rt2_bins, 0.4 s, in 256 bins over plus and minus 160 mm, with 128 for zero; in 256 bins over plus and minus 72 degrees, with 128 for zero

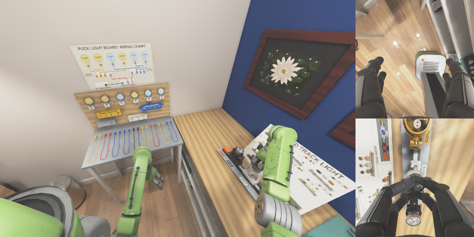R 567 -347 166, 0 0 -100, -60 80 0, 0, tips 19 -3 145, 18 5 145, -18 5 145, -18 -4 145. L 390 244 78, 0 0 -100, 0 -100 0, 126, tips 18 74 147, 18 -74 147, -18 -74 147, -18 74 147. Base. Camera 117 19 794, 77 17 -62, 22 -98 0

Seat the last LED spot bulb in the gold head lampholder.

0 128 128 137 128 128 128 172 128 83 146 128 183 156 128 183 155 128 72 155 128 128 128 128 128 128 0 128 128 128 128 128 128 128 128 128 128 128 128 128 128 128
